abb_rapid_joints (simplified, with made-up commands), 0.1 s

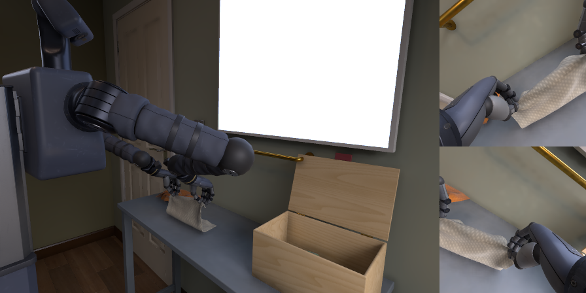R joints 61 49 -98 123 10 -73 103, 477 -144 132, 16 12 -98, 98 -14 14, 0, tips 16 44 121, 21 59 125, 5 58 124, -13 56 122, -27 57 109. L joints 62 36 -99 111 12 -62 93, 505 50 108, 12 -15 -98, -98 14 -14, 0, tips 17 -43 123, 22 -58 125, 4 -58 125, -13 -53 121, -27 -55 109. Torso joints 801. Camera -224 -815 506, 77 62 -15, 63 -77 1
T_ROB_R: MoveAbsJ [61.1,48.6,-97.8,123.4,9.8,-73.5,103.0], v10, fine, tool0;
T_ROB_R: g_MoveTo 0.0;
T_ROB_R: Set_thumb [15.8,44.3,120.7];
T_ROB_R: Set_index [21.5,59.0,124.5];
T_ROB_R: Set_middle [4.7,57.7,124.0];
T_ROB_R: Set_ring [-12.5,55.8,121.8];
T_ROB_R: Set_little [-27.1,57.3,109.4];
T_ROB_L: MoveAbsJ [62.4,35.6,-99.1,110.6,11.9,-61.6,93.2], v10, fine, tool0;
T_ROB_L: g_MoveTo 0.0;
T_ROB_L: Set_thumb [16.6,-43.4,122.5];
T_ROB_L: Set_index [21.6,-57.8,125.3];
T_ROB_L: Set_middle [4.3,-58.2,125.2];
T_ROB_L: Set_ring [-12.6,-52.9,121.4];
T_ROB_L: Set_little [-27.3,-54.8,109.2];
Set_torso [800.6];

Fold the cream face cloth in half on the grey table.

T_ROB_R: MoveAbsJ [60.5,48.6,-98.0,122.7,7.5,-72.5,103.2], v30, fine, tool0;
T_ROB_R: Set_thumb [16.6,53.2,116.9];
T_ROB_R: Set_index [20.8,50.4,121.5];
T_ROB_R: Set_middle [4.7,55.9,123.2];
T_ROB_R: Set_ring [-12.5,55.9,121.8];
T_ROB_R: Set_little [-27.0,57.2,109.4];
T_ROB_L: MoveAbsJ [61.8,35.5,-99.0,110.4,10.2,-61.5,93.7], v30, fine, tool0;
T_ROB_L: Set_thumb [17.1,-57.6,116.4];
T_ROB_L: Set_index [20.7,-47.2,121.2];
T_ROB_L: Set_middle [4.6,-52.8,123.0];
T_ROB_L: Set_ring [-12.6,-52.8,121.4];
T_ROB_L: Set_little [-27.2,-54.8,109.2];
